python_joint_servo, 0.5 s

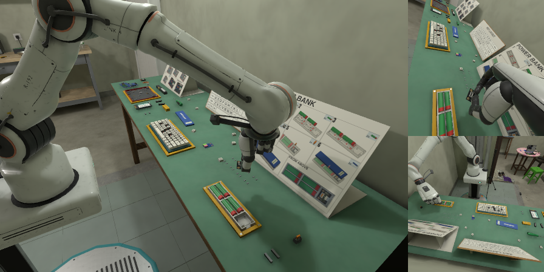R joints 35 35 86 19 78 -126, 609 -224 118, -6 5 -100, 64 77 0, 0, tips 24 51 155, 26 79 157, 9 64 89, -15 61 80, -31 59 72. Torso joints 523. Base. Camera 235 -671 557, 40 77 -50, 88 -48 -3
arm.servo_j([0.618, 0.617, 1.505, 0.335, 1.364, -2.202])
arm.gripper.move(0.000)
arm.move_thumb(0.024, 0.051, 0.155)
arm.move_index(0.026, 0.079, 0.157)
arm.move_middle(0.009, 0.064, 0.089)
arm.move_ring(-0.015, 0.061, 0.080)
arm.move_little(-0.031, 0.059, 0.072)
torso.move(0.523)
base.move(0.000, 0.000, 0.000)

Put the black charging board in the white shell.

arm.servo_j([0.771, 0.381, 1.877, 0.674, 0.823, -1.835])
arm.gripper.move(0.001)
arm.move_thumb(0.025, 0.062, 0.150)
arm.move_index(0.028, 0.068, 0.151)
arm.move_ring(-0.015, 0.061, 0.079)
arm.move_little(-0.030, 0.059, 0.072)
